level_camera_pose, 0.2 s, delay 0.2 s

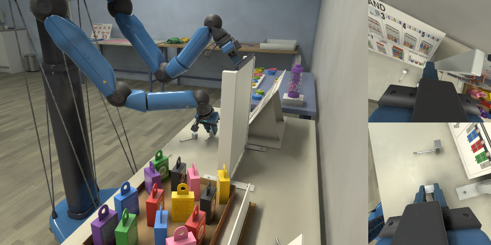R 129 519 1176, 28 82 49, 87 -1 -49, 23. L 244 234 1163, 56 80 -22, -21 -12 -97, 0. Base. Camera 1301, 0 38 93, 100 0 0
R532630544528582549587499451023 L561559541556580478479488403000 B500500500

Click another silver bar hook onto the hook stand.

R529615533534589531569499428010
